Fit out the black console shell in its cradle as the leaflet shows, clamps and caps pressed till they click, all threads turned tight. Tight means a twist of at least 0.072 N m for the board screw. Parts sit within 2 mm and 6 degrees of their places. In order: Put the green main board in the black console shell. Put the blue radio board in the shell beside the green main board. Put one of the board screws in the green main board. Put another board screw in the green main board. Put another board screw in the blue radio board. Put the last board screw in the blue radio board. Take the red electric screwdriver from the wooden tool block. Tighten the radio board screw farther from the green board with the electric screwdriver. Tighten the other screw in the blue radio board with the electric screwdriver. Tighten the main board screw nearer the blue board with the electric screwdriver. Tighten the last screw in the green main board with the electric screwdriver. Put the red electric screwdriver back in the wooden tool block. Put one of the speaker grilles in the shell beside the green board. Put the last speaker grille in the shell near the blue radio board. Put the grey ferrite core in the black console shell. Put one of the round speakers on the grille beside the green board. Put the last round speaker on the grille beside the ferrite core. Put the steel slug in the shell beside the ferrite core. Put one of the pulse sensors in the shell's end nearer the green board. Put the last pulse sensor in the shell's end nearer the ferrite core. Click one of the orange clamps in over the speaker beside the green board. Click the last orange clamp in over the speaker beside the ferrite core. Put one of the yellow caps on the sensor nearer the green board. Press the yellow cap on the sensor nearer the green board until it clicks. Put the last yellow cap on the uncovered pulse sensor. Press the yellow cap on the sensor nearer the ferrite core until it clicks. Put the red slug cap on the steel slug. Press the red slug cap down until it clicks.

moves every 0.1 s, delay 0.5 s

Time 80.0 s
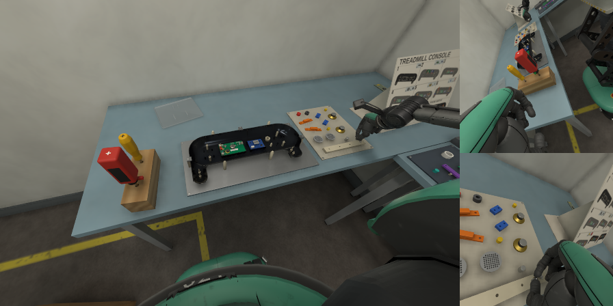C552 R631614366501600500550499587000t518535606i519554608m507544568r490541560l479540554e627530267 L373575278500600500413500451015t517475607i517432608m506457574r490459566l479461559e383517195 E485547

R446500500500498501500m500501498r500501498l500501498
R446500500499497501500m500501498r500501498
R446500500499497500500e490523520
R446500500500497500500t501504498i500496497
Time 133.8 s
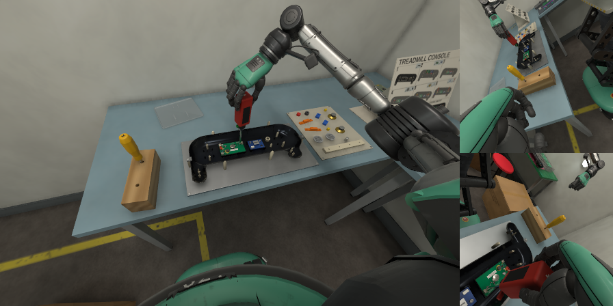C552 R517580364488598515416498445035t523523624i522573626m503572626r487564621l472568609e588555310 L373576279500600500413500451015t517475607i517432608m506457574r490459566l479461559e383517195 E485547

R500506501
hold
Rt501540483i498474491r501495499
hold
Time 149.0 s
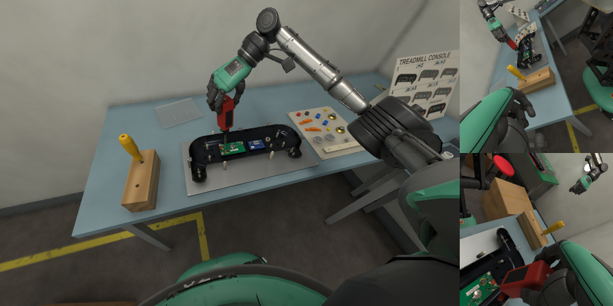C552 R503581360487598514420498440035t522523624i522574626m503574626r487562620l472568609e581557313 L373576278500600500413500451015t517475607i517432608m506457574r490459566l479461559e383517195 E485547

R500481499t496539483i499474492m501485495r501500501
R500466499
R498450496501502501500e497478507
R491458488500503499500r500503501
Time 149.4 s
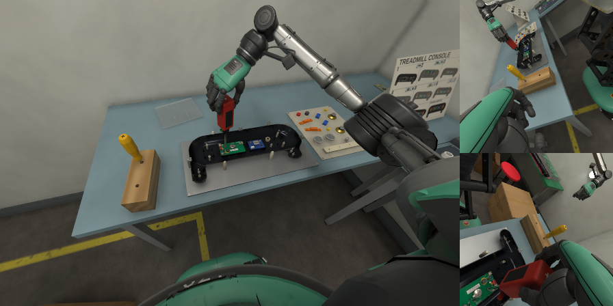C552 R503580360487598513423498436035t524524624i521574626m503573626r487562620l472568609e579556313 L373576278500600500413500451015t517475607i517432608m506457574r490459566l479461559e383517195 E485547

R479465483499505499500
R467478476499507500500
R459492470500509500500t500539483r501500500
R457498465500509500500
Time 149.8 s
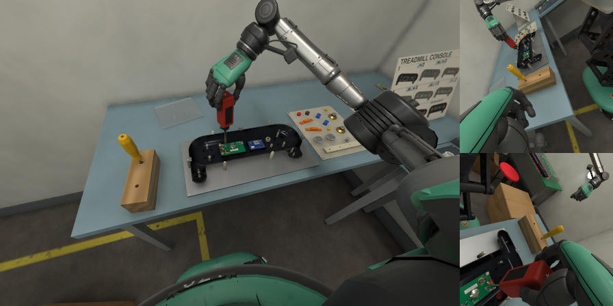C552 R503570360485598514423498437035t522523624i521574626m503573626r487562621l472568609e578551315 L373576278500600500413500451015t517475607i517432608m506457574r490459566l479461559e383517194 E485547

R456498464500509501500e485501503
R456499465500509501500e482499503
R456500466500509501500e479499503
R456500466499509501500e475498503
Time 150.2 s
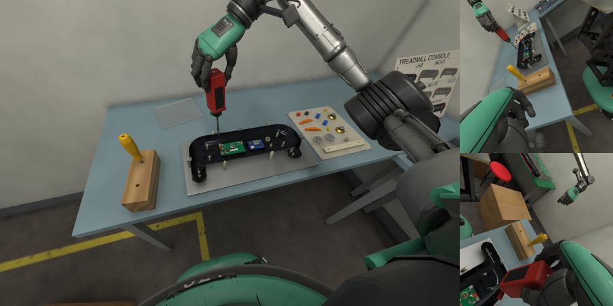C552 R494558353487598515418498442035t521524624i521574626m503574626r487563621l472568609e575548317 L373576278500600500413500451015t517475607i517432608m506457574r490459566l479461559e383517195 E485547

R456500465499509501500e472497503
R456499465500509501500e469495502
R456499466501509501500t501539483e466493500
R456499466501509501500e464492498
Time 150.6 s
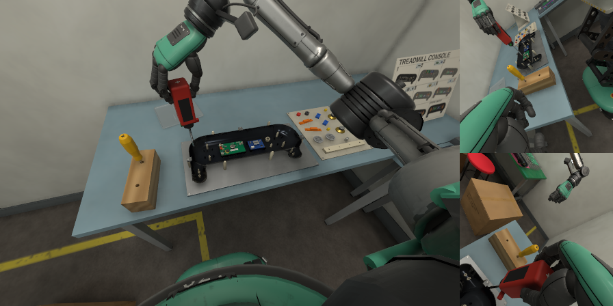C552 R475558339490598516411498454035t521524624i521574626m503574626r487563621l472568609e568549318 L373576279500600500413500451015t517475607i517432608m506457574r490459566l479461559e383517195 E485547

R459503468500508501500e465494496
R474512479500505500500
R489518491
R498514499
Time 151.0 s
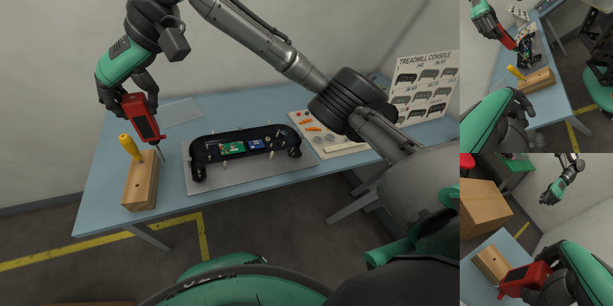C552 R456558324491598517406497467035t521524624i521574626m503574626r487563621l472568609e556547319 L373576278500600500413500451015t517475607i517432608m506457574r490459566l479461559e383517195 E485547

R500504501500500501500
hold
hold
R500502500t501539483
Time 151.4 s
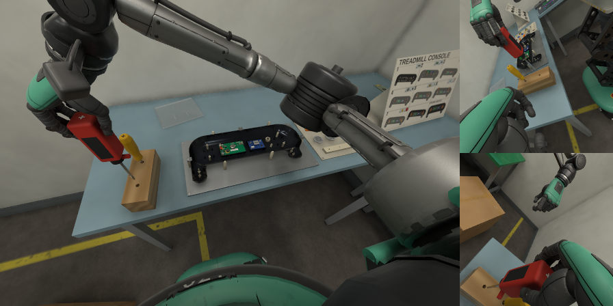C551 R439562311494598518403498477035t522524624i521574626m503573626r488563621l472568609e543546318 L373576279500600500413500451015t517475607i517432608m506457574r490459566l479461559e384517195 E485547

R500504501
R500505502
R500506501
R501508500
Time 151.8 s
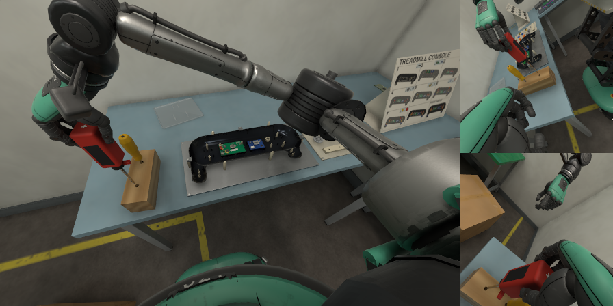C552 R438564311493598518403497478035t522524624i521574626m503573626r488563621l472568609e542547318 L373576278500600500413500451015t517475607i517432608m506457574r490459566l479461559e383517195 E485547

R501509499
R500505499
hold
hold
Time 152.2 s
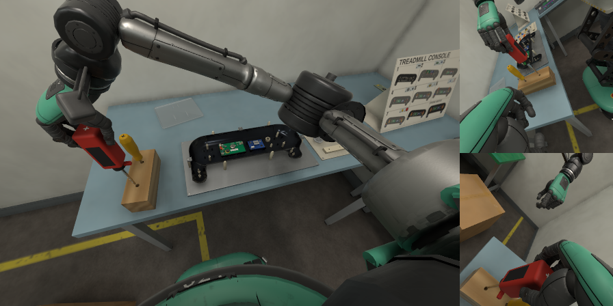C552 R438566311493598518403497477035t523524624i521574626m503573626r488562621l472568609e543548318 L373576278500600500413500451015t517475607i517432608m506457574r490459566l479461559e383517195 E485547

hold
R500504500
R501511500
R501516500
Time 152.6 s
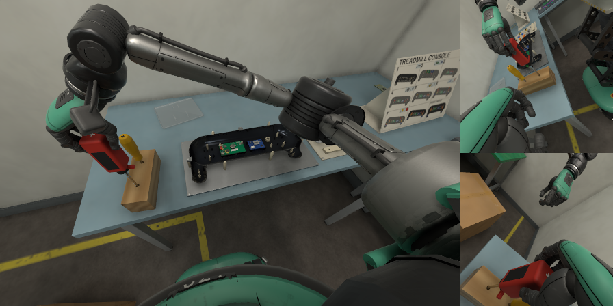C552 R438570311493598518403497477035t523524624i521574626m503573626r488562621l472568609e543550317 L373576278500600500413500451015t517475607i517432608m506457574r490459566l479461559e383517195 E485547

R500518499
R500518499
R501516499
R501513499
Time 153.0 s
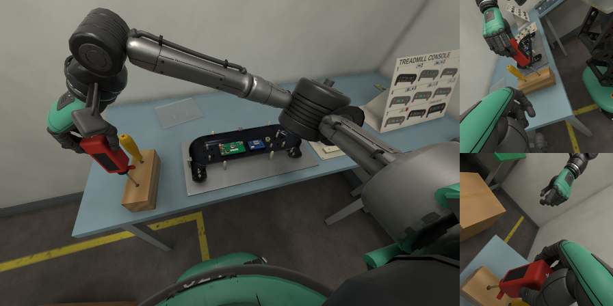C552 R438571312493598518403497477035t523524624i521574626m503573626r488562621l472568609e543550317 L373576278500600500413500451015t517475607i517432608m506457574r490459566l479461559e383517195 E485547

R500510500
R500504500
hold
hold
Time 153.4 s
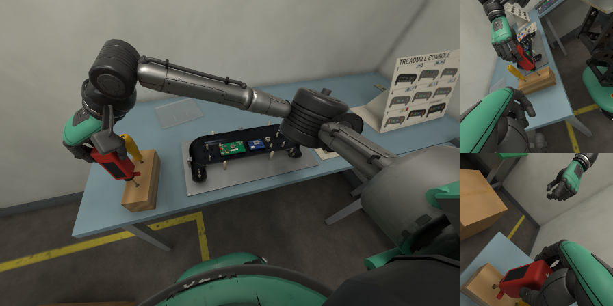C552 R438580311493598518403497477035t523524624i521574626m503573626r488562621l472568609e545555316 L373576278500600500413500451015t517475607i517432608m506457574r490459566l479461559e383517195 E485547

R500500500t500521494i499486497m500493498
Rt501500500i500499500m500499500
Rt500499500i500501500m500501500r500501500l500501500
R501498499t499499500i500501500m500502500r500502500l500502500
